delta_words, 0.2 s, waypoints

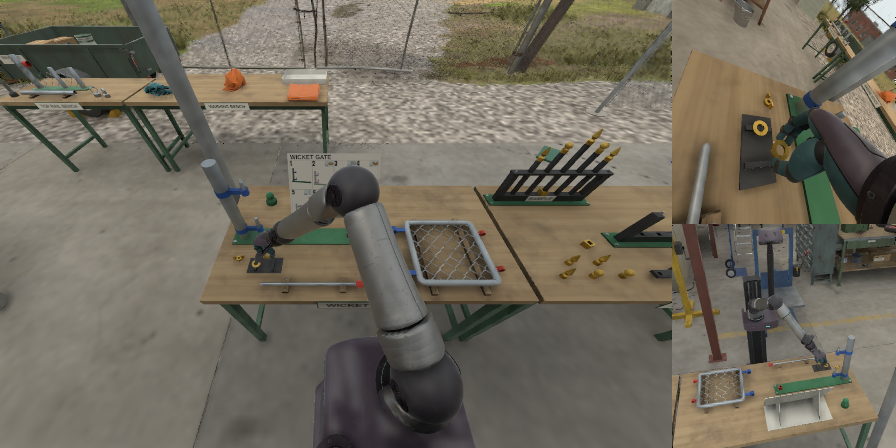R -271 759 478, -2 100 1, -87 -3 49, 27, tips 15 25 125, 24 68 125, 6 67 125, -9 40 59, -21 40 54. Base. Head 0 50. Camera 1611, 0 77 64, 100 0 0

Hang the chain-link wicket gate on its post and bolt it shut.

R left 25 up 43 away 29 tipaway 1 cw 10 tipleft 2 close 15t501511497i499494498m500495499r500500498l500501498 B500500500 E500500
